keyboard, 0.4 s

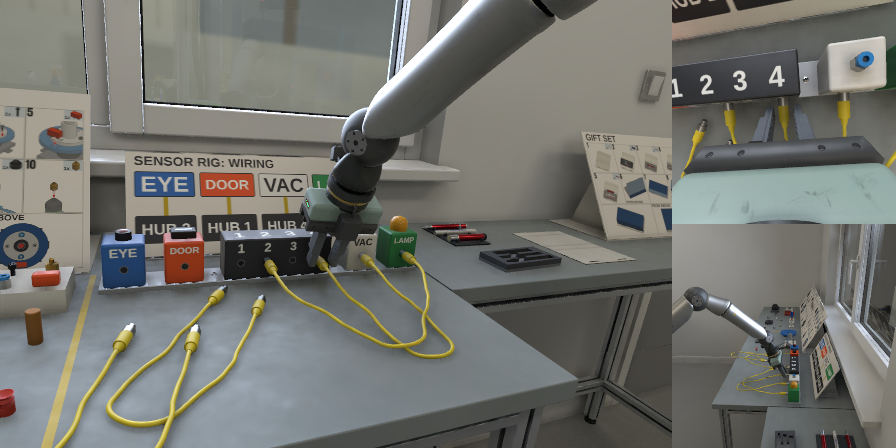R 1 249 675, -22 91 35, 92 8 37, 26. Camera 296, 2 27 96, 100 -9 0

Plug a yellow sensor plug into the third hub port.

> r16 s3
